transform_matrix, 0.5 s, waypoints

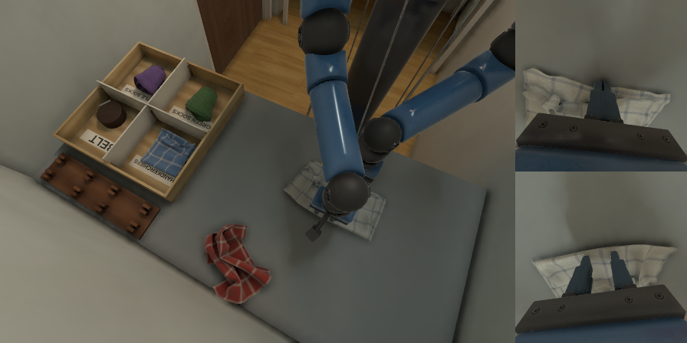R 451 63 43, -7 0 -100, 2 -100 0, 33. L 326 80 17, 12 0 -99, 3 100 0, 2. Base. Camera 664 9 731, -30 -22 -93, -50 86 -4
right matrix: 0.997 0.018 -0.069 0.451 0.018 -1.000 -0.001 0.063 -0.069 0.000 -0.998 0.043; gripper: 0.033
left matrix: -0.992 0.029 0.119 0.326 0.029 1.000 -0.003 0.080 -0.119 0.000 -0.993 0.017; gripper: 0.002
base: 0.000 0.000 0.000

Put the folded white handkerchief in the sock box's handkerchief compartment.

right matrix: 0.998 0.018 -0.054 0.450 0.018 -1.000 -0.001 0.063 -0.054 0.000 -0.999 0.015
left matrix: -0.992 0.029 0.119 0.326 0.029 1.000 -0.004 0.080 -0.119 0.000 -0.993 0.016; gripper: 0.000
